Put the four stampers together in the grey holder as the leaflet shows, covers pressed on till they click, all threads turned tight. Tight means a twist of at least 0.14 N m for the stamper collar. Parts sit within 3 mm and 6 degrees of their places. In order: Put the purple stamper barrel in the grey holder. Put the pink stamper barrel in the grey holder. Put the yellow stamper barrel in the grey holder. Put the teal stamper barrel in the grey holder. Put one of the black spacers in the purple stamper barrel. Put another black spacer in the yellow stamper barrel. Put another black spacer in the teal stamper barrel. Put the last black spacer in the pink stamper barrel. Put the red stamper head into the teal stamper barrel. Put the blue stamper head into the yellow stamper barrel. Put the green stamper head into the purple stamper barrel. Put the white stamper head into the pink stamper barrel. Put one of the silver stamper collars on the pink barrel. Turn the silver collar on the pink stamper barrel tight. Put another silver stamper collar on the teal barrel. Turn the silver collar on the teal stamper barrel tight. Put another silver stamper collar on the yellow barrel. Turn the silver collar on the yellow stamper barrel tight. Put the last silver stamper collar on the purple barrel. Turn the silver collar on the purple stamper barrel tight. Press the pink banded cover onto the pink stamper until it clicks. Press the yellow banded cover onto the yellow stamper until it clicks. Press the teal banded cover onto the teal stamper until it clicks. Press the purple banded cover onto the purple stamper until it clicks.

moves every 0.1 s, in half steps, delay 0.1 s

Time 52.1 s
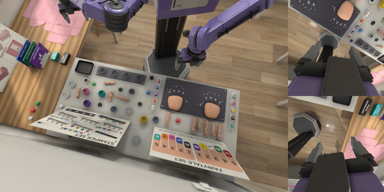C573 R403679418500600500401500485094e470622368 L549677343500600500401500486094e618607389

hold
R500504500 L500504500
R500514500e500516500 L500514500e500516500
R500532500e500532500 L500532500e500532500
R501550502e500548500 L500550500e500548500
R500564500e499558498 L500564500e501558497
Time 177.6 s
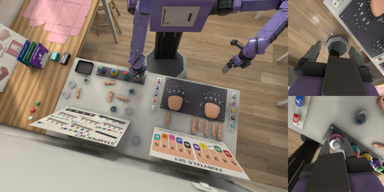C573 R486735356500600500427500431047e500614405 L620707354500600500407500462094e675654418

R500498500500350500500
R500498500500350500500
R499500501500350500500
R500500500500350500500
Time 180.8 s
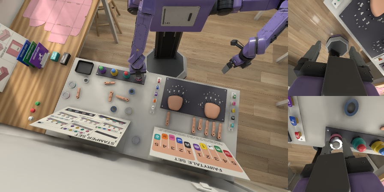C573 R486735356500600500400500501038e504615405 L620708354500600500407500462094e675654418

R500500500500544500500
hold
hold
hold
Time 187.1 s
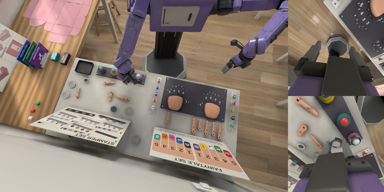C573 R469726348500600499547501588038e499614404 L620708354500600500407500462094e675654418

R477496573503362500500e490476538
R483506551501376501500e489486523
R490512530500398500500e489494508
R494514514500432500500
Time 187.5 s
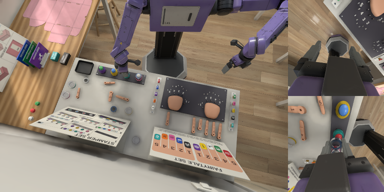C573 R465725359500600500477500597038e497611409 L620707354500600500407500462094e675654418

hold
R500504503
hold
hold
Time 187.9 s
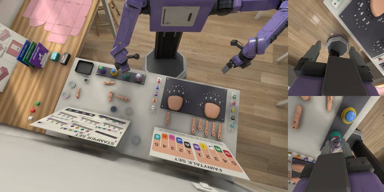C573 R465727361500600500456500590038e496611409 L620707354500600500407500462094e675654418

hold
R501512499
R500524497
R501530499
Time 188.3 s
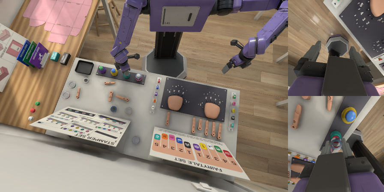C573 R465728360500600500456500590038e496611408 L620707354500600500407500462094e675654418

R499530499
R500526500
R500522500
hold
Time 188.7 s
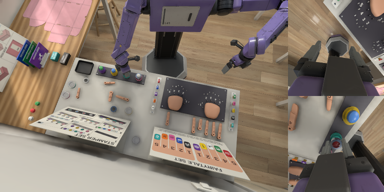C573 R465733360500600500456500590038e494613404 L620707354500600500407500462094e675654418

hold
hold
hold
hold
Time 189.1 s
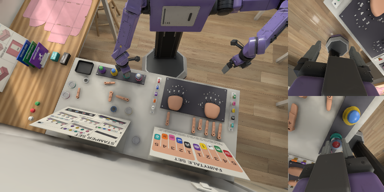C573 R465733360500600500456500590038e494613404 L620707354500600500407500462094e675654418

hold
R500500500500544500500
R500502500500588500500
R500502500500626500500e558522485
